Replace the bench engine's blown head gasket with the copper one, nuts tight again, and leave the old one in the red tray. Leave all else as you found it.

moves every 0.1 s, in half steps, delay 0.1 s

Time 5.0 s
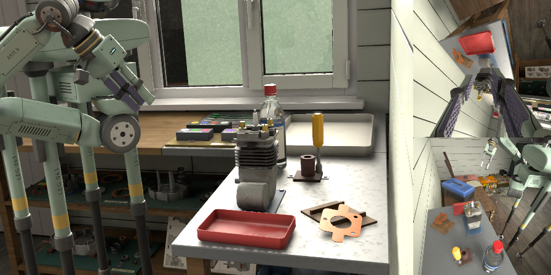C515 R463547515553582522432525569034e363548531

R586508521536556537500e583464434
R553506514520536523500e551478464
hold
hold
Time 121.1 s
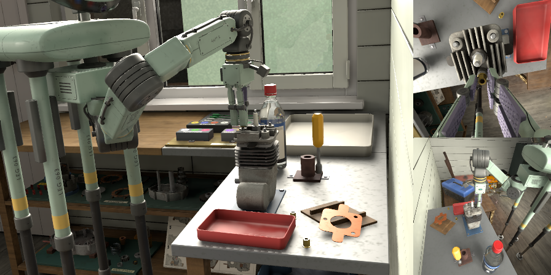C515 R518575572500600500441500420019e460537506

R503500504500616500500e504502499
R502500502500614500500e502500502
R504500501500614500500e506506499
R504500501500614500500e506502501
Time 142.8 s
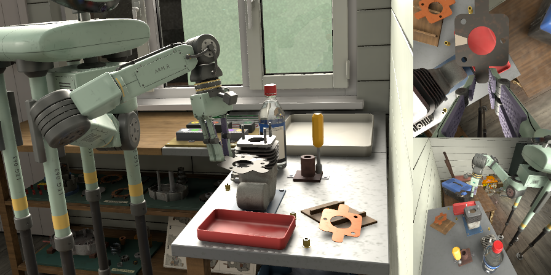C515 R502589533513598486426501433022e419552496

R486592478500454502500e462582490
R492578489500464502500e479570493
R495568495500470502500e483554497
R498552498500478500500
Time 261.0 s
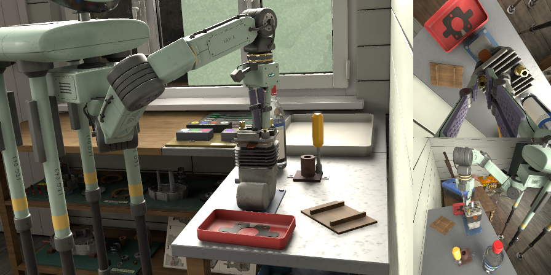C515 R531575558500600499451501587012e461537507

R500504502502544500500e503510495
R503504504502570500500e506510497
R503504504500596500500e504504499
R503504504500610500500e504502499
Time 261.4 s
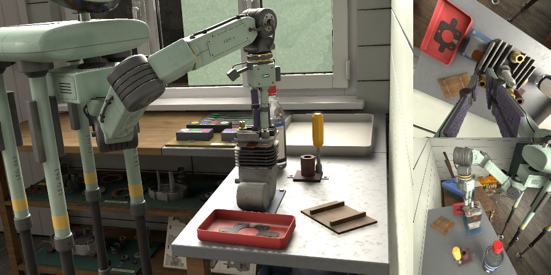C515 R530575559500600500491500600012e461537507

R503504504500616500500e502502500
R505504503500616498500e502500502
R505504503500618498500e502502500
R504504501500618498500e504500501
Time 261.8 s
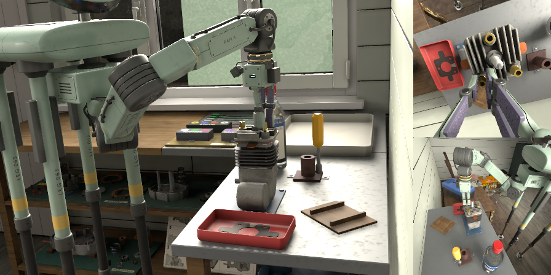C515 R531575559500600500567501574012e461538507

R506504501500618500500e502500500
R506504499500616500500e502502500
R506504499500616498500
R506504497500618498500e490488504
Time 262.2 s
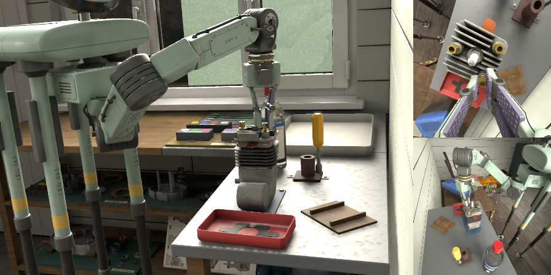C515 R531575560499600500600501490012e461536508

R504504497500610498500
R504504497500572500500
hold
hold
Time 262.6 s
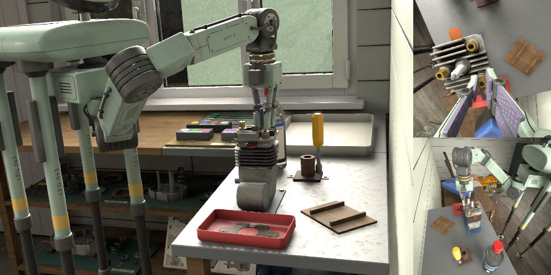C515 R532575560499600500582501442012e460533509

hold
R500504500500466498510
R500504500500428498507
R500504500500398500500
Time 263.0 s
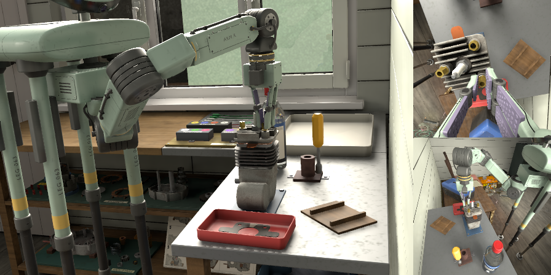C515 R532576559500600500593500463017e461537507

R498500502500388500500
R496500501500388500500e529548489
R496500499498388500500e512520496
R498500498498384500500e506508499
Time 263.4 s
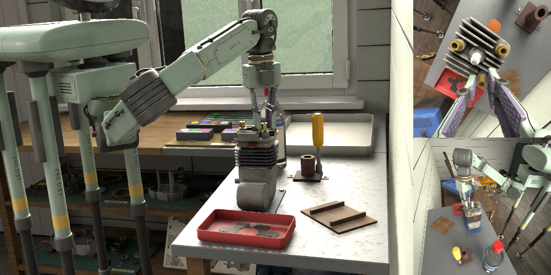C515 R531576560500600500595500533020e466545505

R498500498500386502500e500502498
R498500498500384502500e498500498
R498500498500386500500e496496501
R500500498500384500500e496496501
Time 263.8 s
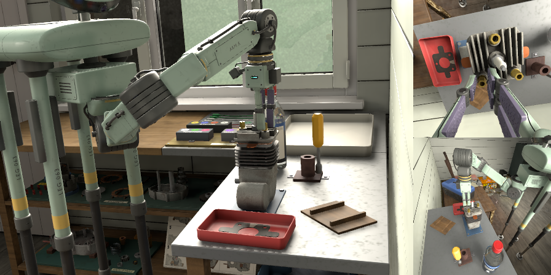C515 R531576559500600500539500592020e466546504

R500500498500386500500e496496501
R499500496500386500500e502506498
R499500496500384500500e500500500
R502500498500382500500e502502500
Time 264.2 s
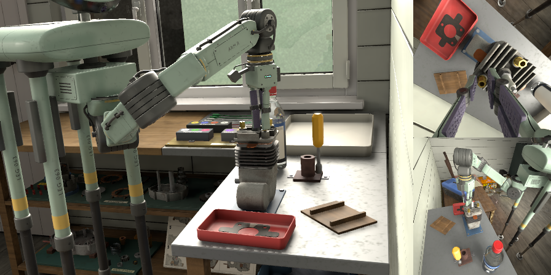C515 R531576558500600500449500586020e466546504

R504500497500386500500e500498502
R504500497500386500500e496492503
R502500498500384500500e500496502
R502500500500386500500e504500501
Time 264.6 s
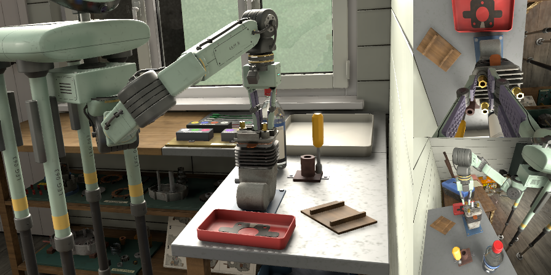C515 R531576558500600500405500531020e466546504

R504500499500382500500e504500501
R504500499500386500500e506504501
R502500502500386500500e502498502
R503500504500384500500e504500501
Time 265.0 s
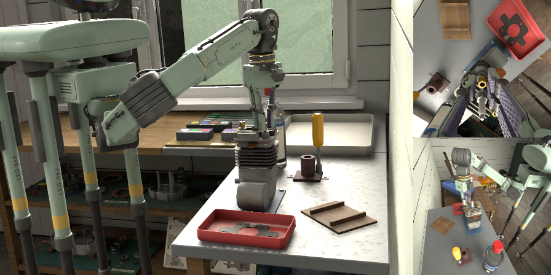C515 R532576558500600500414500449020e466546504

R503500504500386500500e505498503
R503500504500386500500e502498502
R500500502500394500500e502500502
R500498502500428500500
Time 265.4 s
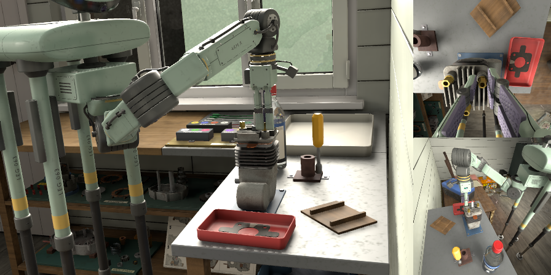C515 R532576559500600500487500401020e467546505

hold
R500500500500496500500
hold
R500500500500506500489
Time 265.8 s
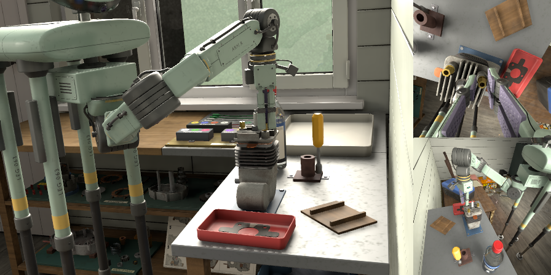C515 R532576559500600500500500400020e468547505

R500500498500536500500e488482502
R500500498500570500500
R498500498500594500500e471458509
R498500498500608500500
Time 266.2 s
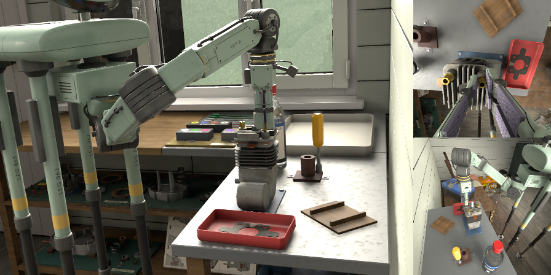C515 R532576559500600500467500406013e466544505

R498500498500616500500e479470507
R498500498500616500500e494494501
R498500498500614500500e496496501
R498500500500614500500e498500500
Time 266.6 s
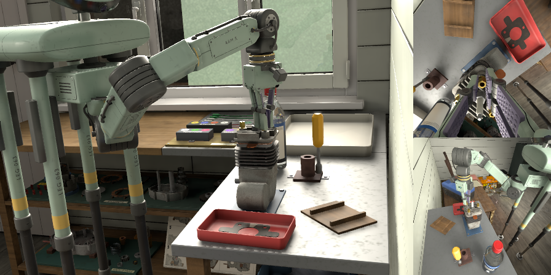C515 R532576558500600500408500460012e461538506

R498500500498616500500e500504498
R498500500500610500500e498498500
R498500502500584500500
R500500502500556500500e500498500
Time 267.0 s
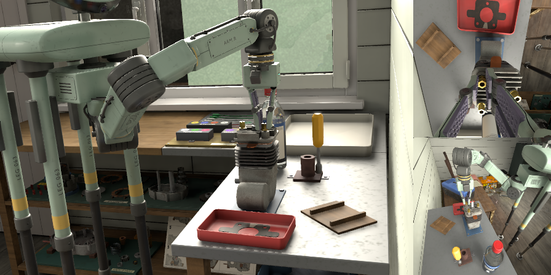C515 R531576558500600500407500538012e461538506

R500500502500542500500e508512497
R500500502500538500500
R500500502500538500500
R500500502500544498500e500502498
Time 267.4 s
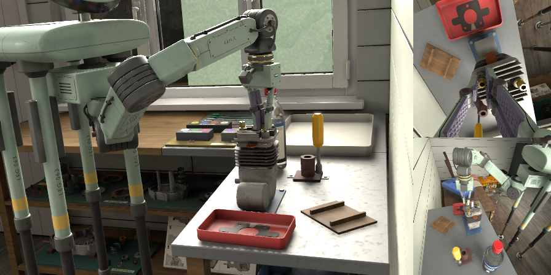C515 R531576558499600500426500567012e460537507

R500500502500568498500e500500500
R500500502500596500500e502502500
R501500504500610500500e504504499
R501500504500614500500e500496502
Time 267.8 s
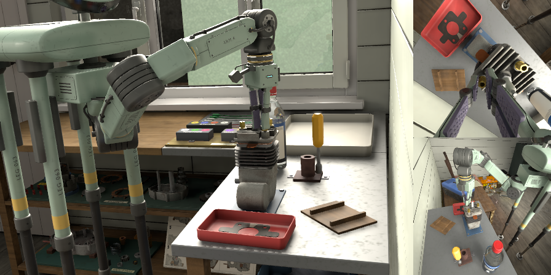C515 R530576559500600500470500595012e461537507

R503500504500616498500e502498502
R503500504500618498500e504504499
R505500503500618498500e504504499
R504500501500616500500e504500501
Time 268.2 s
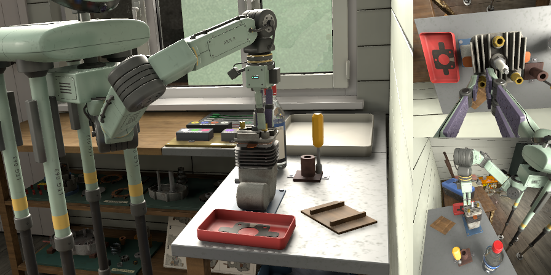C515 R531576559500600500550500587012e461538507

R504500501500616498500e502500502
R504500501500614498500e502500502
R504500501500616498500e502500502
R504500499500616500500e497488505
